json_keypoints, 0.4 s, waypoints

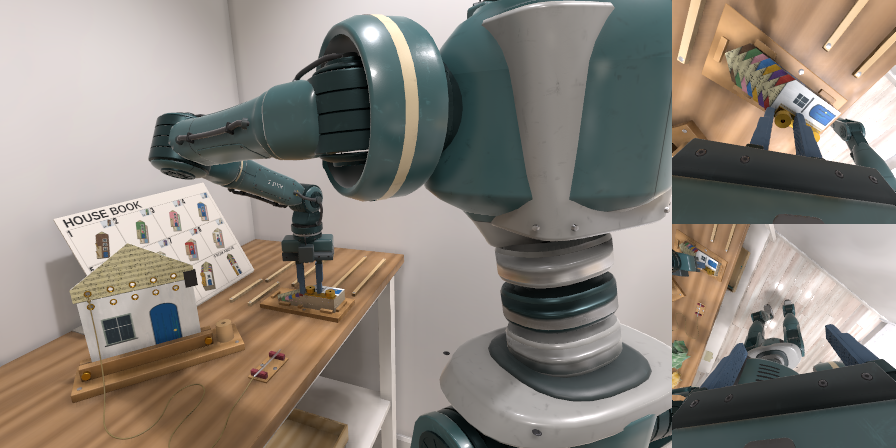R 251 -131 477, 0 0 -100, 0 -100 0, 110. L 457 184 61, 0 1 -100, -39 -92 -1, 28. Base. Camera -331 387 438, 91 -31 -27, -34 -94 -5
{"right": {"points": [250.8, -131.0, 597.4, 250.9, -65.8, 477.5, 250.9, -195.8, 477.3]}, "left": {"points": [456.9, 183.1, 180.5, 447.4, 162.5, 60.3, 466.0, 206.3, 60.7]}, "base": [0.0, 0.0, 0.000]}

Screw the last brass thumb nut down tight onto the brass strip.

{"left": {"points": [456.2, 184.1, 179.7, 466.6, 163.8, 59.5, 446.2, 206.8, 59.9]}}
